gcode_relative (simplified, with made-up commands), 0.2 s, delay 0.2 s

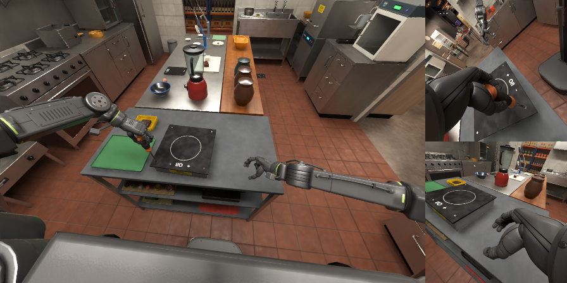R 416 -117 173, -10 51 -85, 98 21 1, 44, tips 13 11 105, 20 68 105, 6 68 105, -8 34 55, -18 33 50. L 466 333 251, 1 0 -100, -5 100 0, 25, tips 15 -20 104, 20 -57 105, 5 -57 106, -9 -36 47, -18 -35 43. Base. Head 6 52. Camera 128 8 720, 62 6 -78, 10 -99 0

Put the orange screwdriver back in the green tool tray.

T1 G91 G1 X0.3 Y0.0 Z-0.2
T2 G91 G1 X0.2 Y-0.6 Z3.2 A0.0 B0.0 C2.1 S9.5
T2 M100 (thumb) -1.1 0.9 0.0
